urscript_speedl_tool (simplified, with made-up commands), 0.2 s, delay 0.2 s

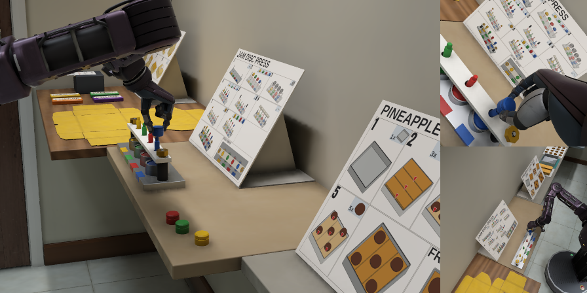R -137 335 1340, 1 100 -1, 84 0 55, 10, tips 16 24 104, 17 56 105, 6 38 53, -8 35 47, -18 35 43. Base. Camera 463, 0 27 96, 100 -1 0

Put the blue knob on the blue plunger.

speedl(in_tool([-0.001, -0.001, 0.028, 0.00, 0.00, 0.00]), a=5)
rq_move(255)
set_thumb([0.007, 0.003, 0.001])
set_index([0.000, 0.000, 0.000])
set_middle([0.000, 0.000, 0.000])
set_ring([0.000, 0.000, 0.000])
set_little([0.000, 0.000, 0.000])
set_base([0.000, 0.000, 0.00])
